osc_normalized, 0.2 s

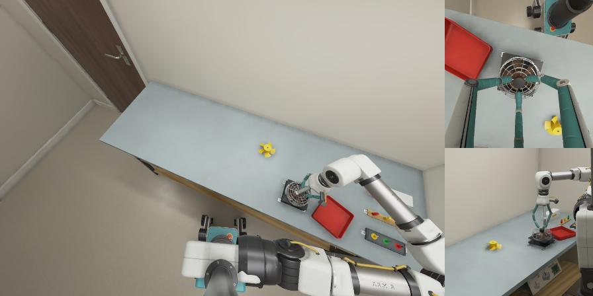R 322 -376 116, 0 0 -100, 60 80 0, 37, tips 0 -25 198, 22 12 198, -22 13 198. Base. Camera 120 -6 936, 45 4 -89, 8 -100 -1

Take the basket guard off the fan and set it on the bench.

[0.000, 0.002, -0.052, -0.001, 0.002, -0.077, 0.48, 0.000, -0.081, 0.024, 0.082, 0.053, 0.030, -0.083, 0.048, 0.030, 0.000, 0.000, 0.000]
